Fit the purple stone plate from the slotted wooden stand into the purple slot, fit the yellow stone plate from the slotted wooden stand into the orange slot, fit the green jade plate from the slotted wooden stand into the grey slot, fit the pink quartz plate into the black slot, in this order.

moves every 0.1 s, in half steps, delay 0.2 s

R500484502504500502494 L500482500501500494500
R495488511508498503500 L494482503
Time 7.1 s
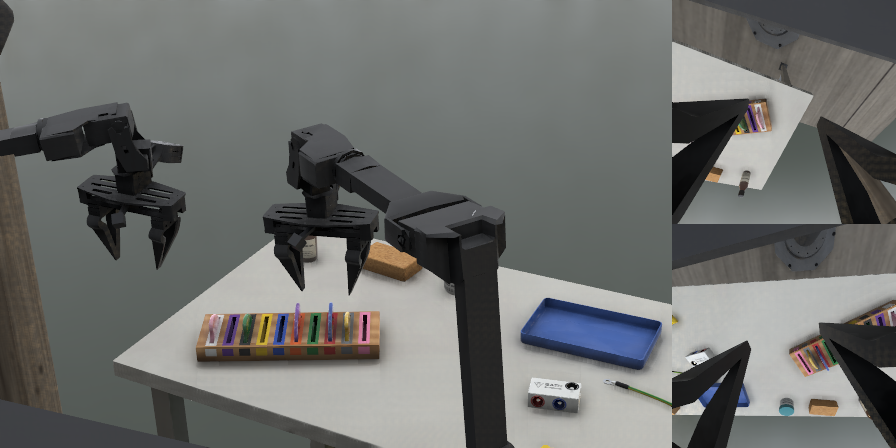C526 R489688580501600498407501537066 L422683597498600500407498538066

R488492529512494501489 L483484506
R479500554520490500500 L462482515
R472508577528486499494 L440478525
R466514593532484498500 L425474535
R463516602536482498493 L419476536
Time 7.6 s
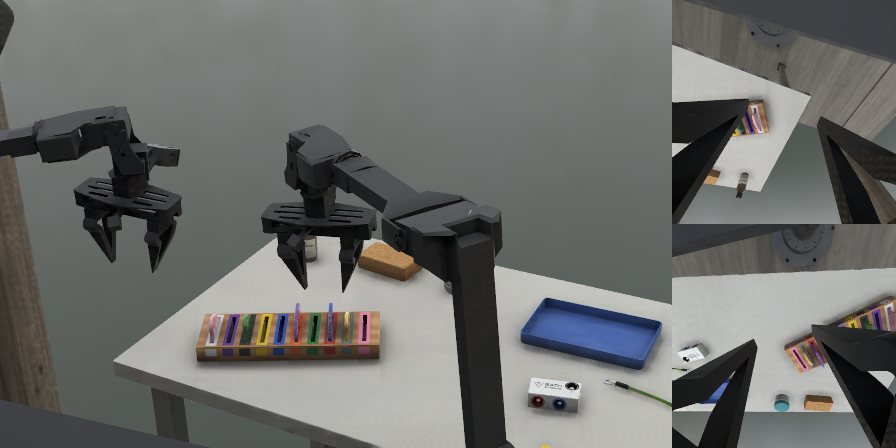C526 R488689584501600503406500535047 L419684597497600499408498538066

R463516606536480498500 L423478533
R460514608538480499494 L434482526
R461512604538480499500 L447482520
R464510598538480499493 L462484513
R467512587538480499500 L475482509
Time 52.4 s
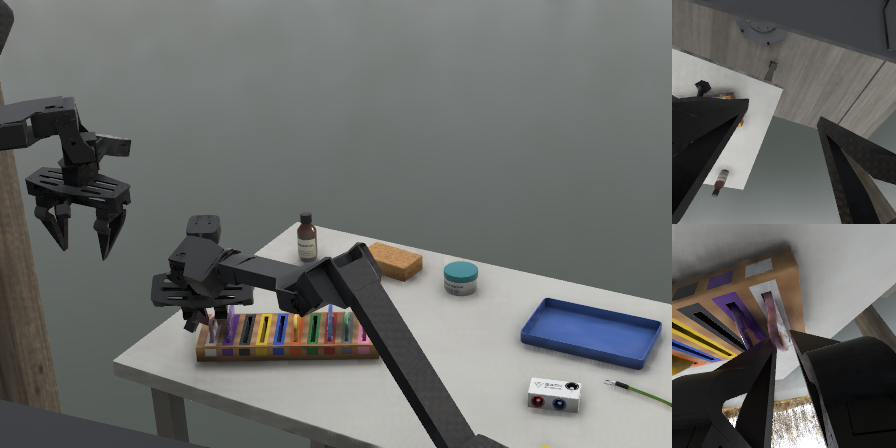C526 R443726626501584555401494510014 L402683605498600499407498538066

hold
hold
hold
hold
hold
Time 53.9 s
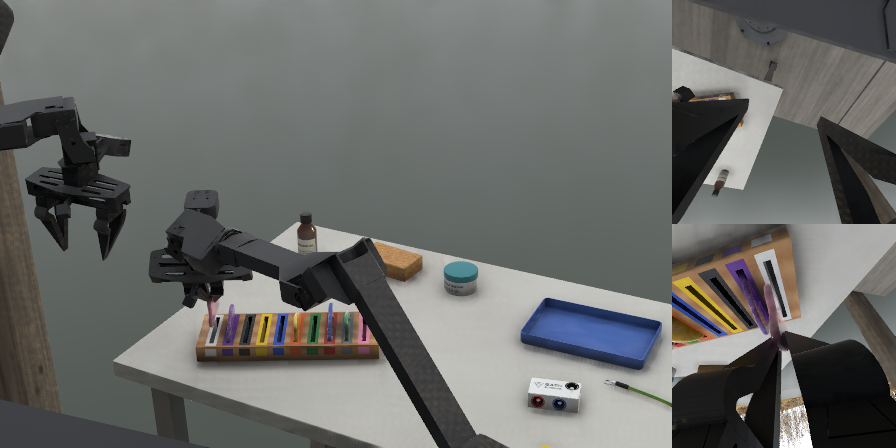C526 R444713625500584555401495509005 L402683605498600499407498538066

R549532508504502502500
R522536505
R504518502
hold
hold
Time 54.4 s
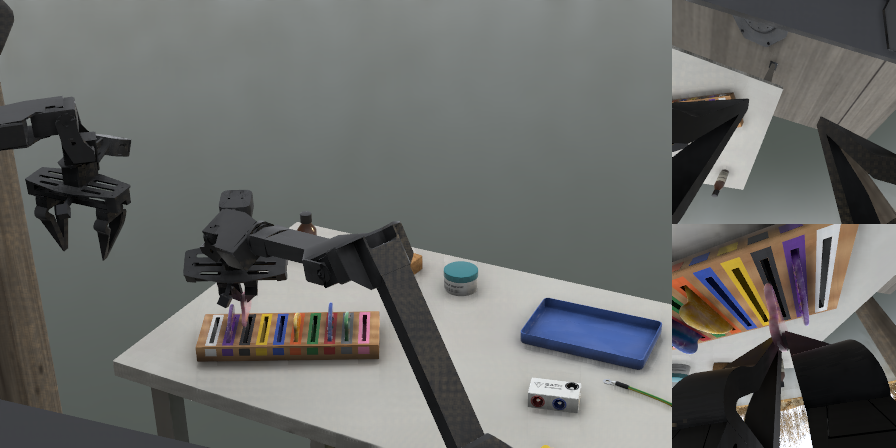C526 R456717625501584555401495510005 L402683605498600499407498538066

hold
hold
R496490503
R494494501502500502500
R494498501
R494498503
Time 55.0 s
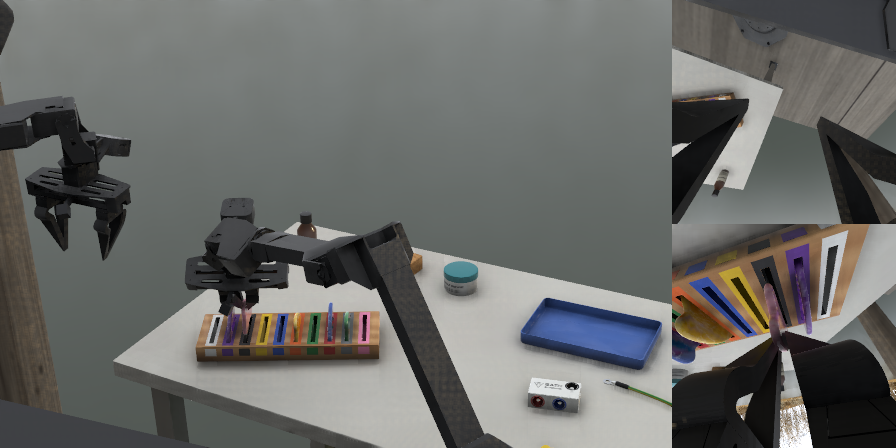C526 R456719625500583555401494510005 L402683605498600499407498538066

R494498503504498502500
R496502503
R496506503
R496510503
R496508503
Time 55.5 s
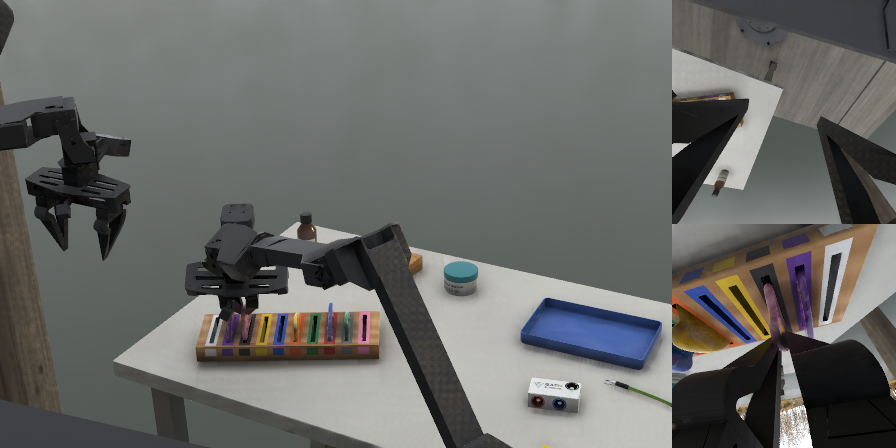C526 R456722625500584555401494509005 L402683605498600499407498538066

R496504503
hold
hold
hold
R496488503504500502510
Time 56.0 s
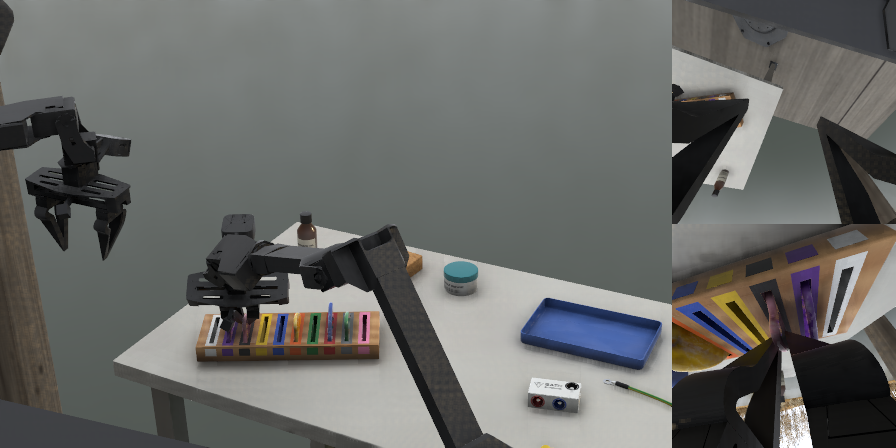C526 R456726625500584555401494509005 L402683605498600499407498538066

R496488503504500502509
hold
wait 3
R491446507507500505500
R489408509509500507500
R487368504511498507500
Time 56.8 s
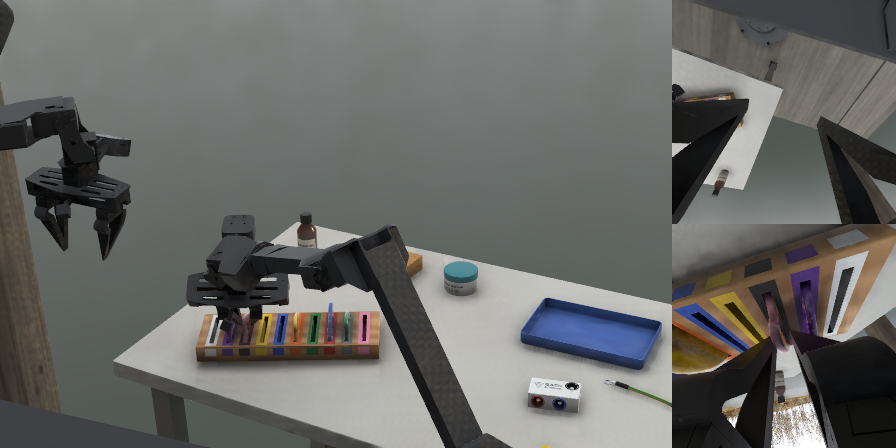C526 R456726625500583555401494510014 L402683605498600499407498538066

R486336496
R489336474511498509500
R492356453507500507526
R491378442
R493398443505498505534
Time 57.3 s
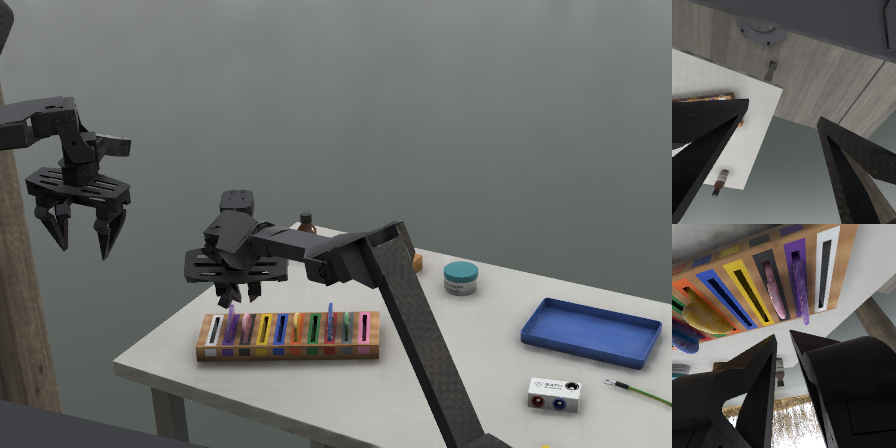C526 R456713624500583556401494510014 L402683605498600499407498538066

R495416455
R498430469507500505500
R498442482
hold
hold
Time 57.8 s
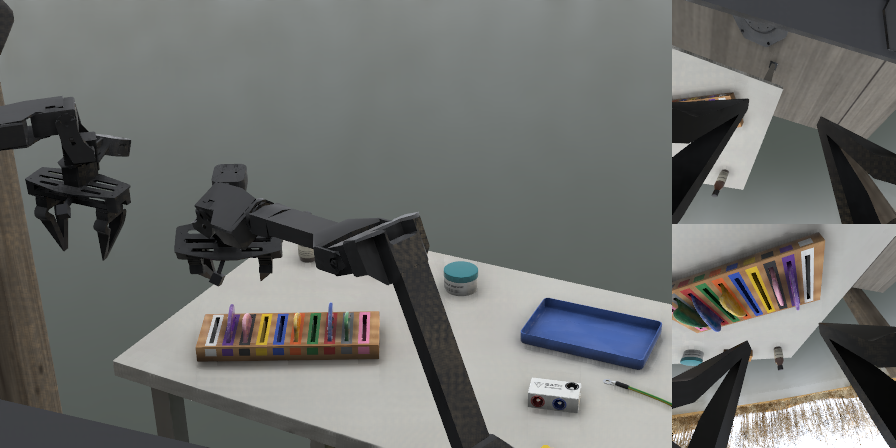C526 R455701615500583556401494509065 L402683605498600499407498538066

hold
hold
hold
hold
hold
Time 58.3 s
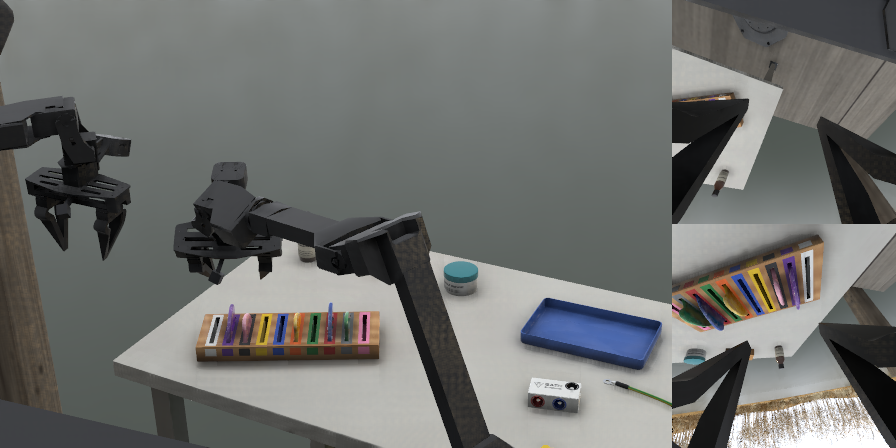C526 R456700614500583556401494510065 L402683605498600499407498538066

hold
hold
hold
hold
hold
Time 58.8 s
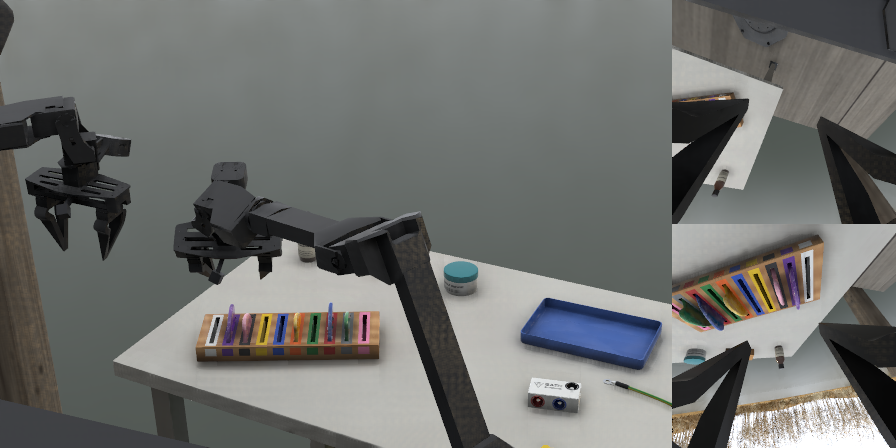C526 R456700614500583556401494510065 L402683605498600499407498538066

done
